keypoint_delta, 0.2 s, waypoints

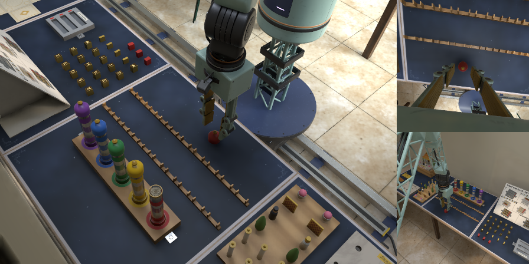R 89 825 661, 0 100 0, -66 0 75, 55. Base. Camera 896, 4 79 61, 100 -5 0

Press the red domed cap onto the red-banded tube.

R499504500502499500502499500 B500500500
